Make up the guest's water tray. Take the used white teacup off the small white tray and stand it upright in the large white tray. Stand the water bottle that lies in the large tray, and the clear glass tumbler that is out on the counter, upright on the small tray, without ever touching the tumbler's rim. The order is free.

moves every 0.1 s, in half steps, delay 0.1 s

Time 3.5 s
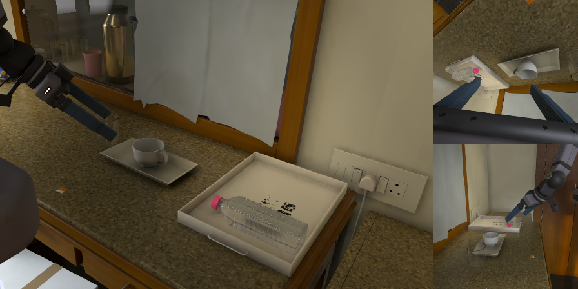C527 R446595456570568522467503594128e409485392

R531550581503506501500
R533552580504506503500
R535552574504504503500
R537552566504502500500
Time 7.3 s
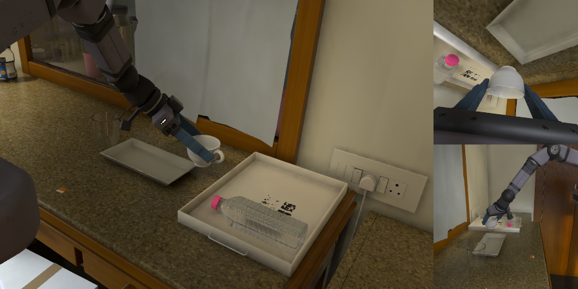C527 R509615469572569512483501599086e443512408

R597498466
R595498467499502498500
R595500467499504498500
R593506468
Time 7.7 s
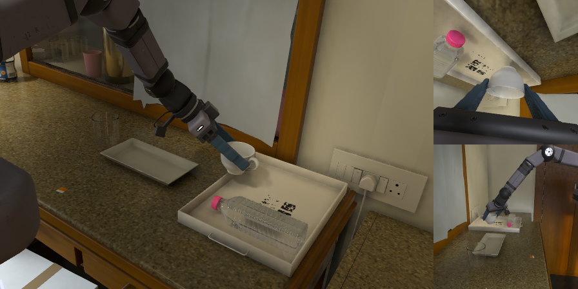C527 R528615462572569510486501599086e452513405

R580518472502502499500
R562528478
R536530488
R514524496
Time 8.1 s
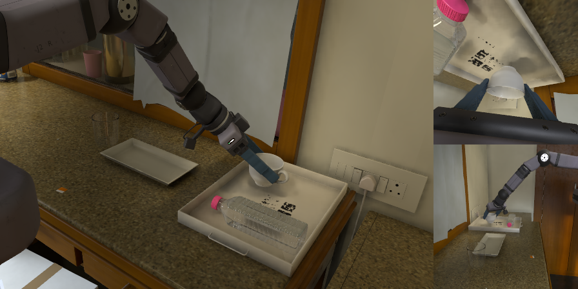C527 R545620456572568509487500599086e463521402

R502512499500502500500
hold
R498500501500500500500
hold
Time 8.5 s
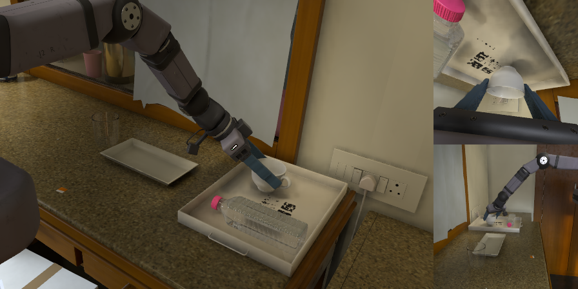C527 R545622456572568509488500599086e463522402

hold
R500510500
R500520500
R500520500
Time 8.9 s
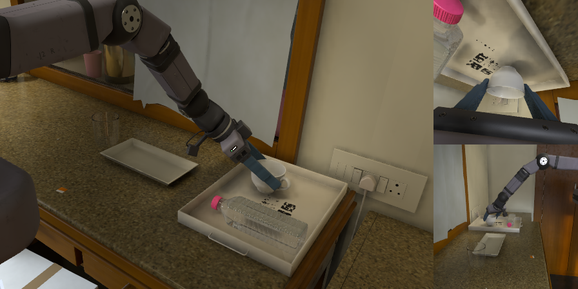C527 R545625456572569509488500599086e463525403

R500514500
hold
hold
hold
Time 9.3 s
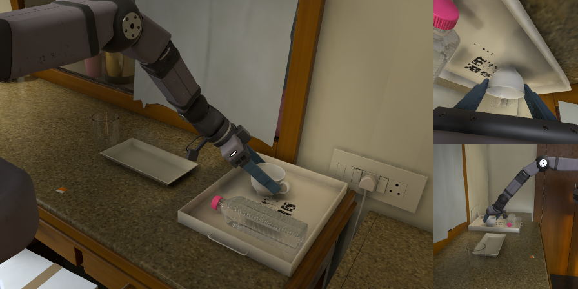C527 R545626457573568509488500599086e463526403

R499504498500500500530
hold
hold
hold
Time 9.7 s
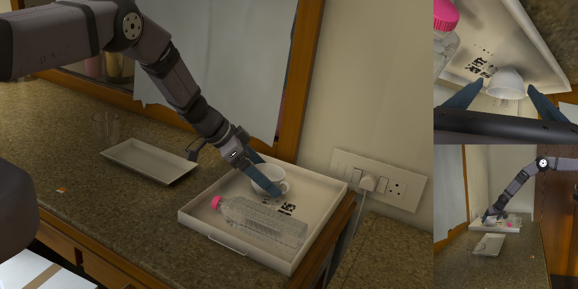C527 R545626456573568509488500599116e463526403

hold
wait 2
R488486499
R471472496
R452452487498502501500
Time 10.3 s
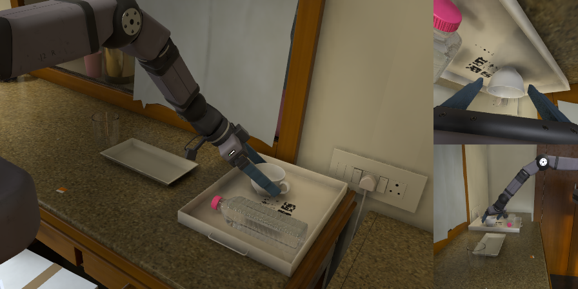C527 R542623456573568509488500599116e462521403

R443438476499506503483
R452440463501518502500
R467450449501530502500
R483466440501536502500
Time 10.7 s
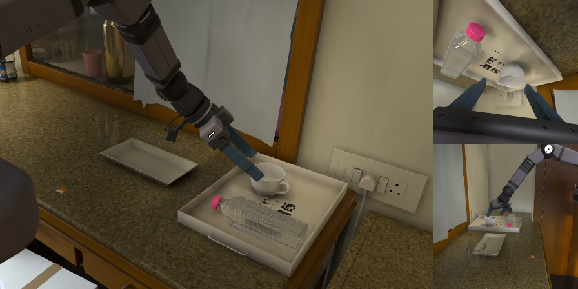C527 R532611448572569501500499600099e456507401

R493478433501538502500
R498490428499536503500
R498496428499536503500
R497504431499536503500
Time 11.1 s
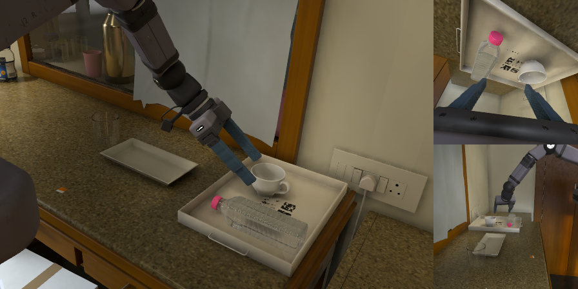C527 R530608433569570482527499596099e456503399

R496512435500536504500
R502524437499534503500
R509532443499530503500
R513532461499520503500
